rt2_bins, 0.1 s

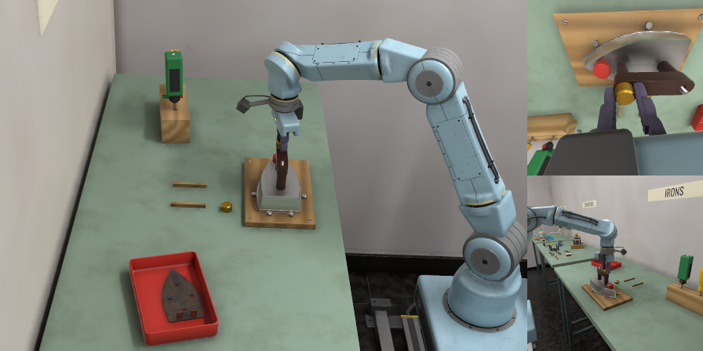R 525 -247 137, -1 0 -100, -19 98 0, 24. Base. Camera 665 1418 1165, -5 -83 -56, -100 2 6

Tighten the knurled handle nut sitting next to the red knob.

0 126 127 128 128 128 87 255 128 128 128
